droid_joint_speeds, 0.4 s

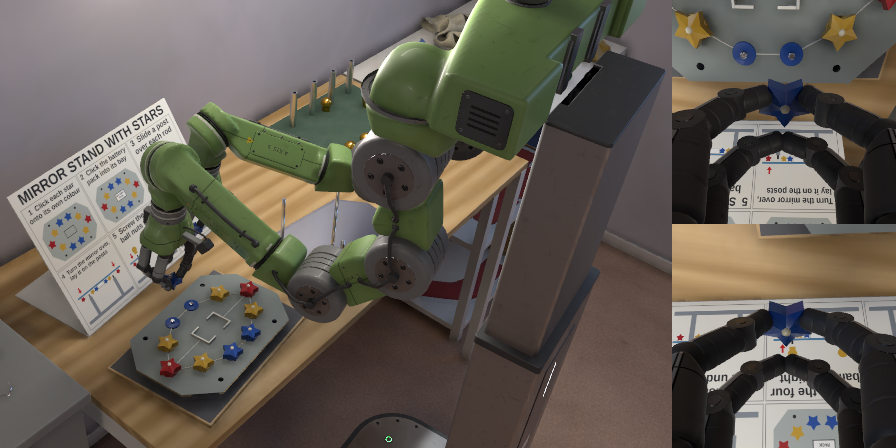R joints -36 27 12 71 130 122 80, 554 113 135, 26 1 -97, -5 100 0, 17, tips 18 -14 146, 18 18 146, -18 6 144, -18 -5 144. L joints 9 -10 44 87 116 153 19, 477 262 149, 11 0 -99, -4 100 0, 15, tips 19 16 146, 18 -15 145, -18 -6 142, -18 4 141. Torso joints 734. Base. Camera -293 1031 1172, 38 -67 -64, -83 -55 8

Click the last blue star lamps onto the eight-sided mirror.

[-0.02, 0.00, 0.00, 0.00, -0.02, 0.01, 0.01, 0.99, 0.000, 0.000, 0.000, 0.000, 0.000, 0.000, 0.000, 0.000, 0.000, 0.000, 0.000, 0.000, 0.02, -0.02, 0.03, -0.01, -0.01, 0.02, -0.04, 0.99, 0.000, 0.000, 0.000, 0.000, 0.000, 0.000, 0.000, 0.000, 0.000, 0.000, 0.000, 0.000, 0.000, -0.010, 0.015, 0.026]
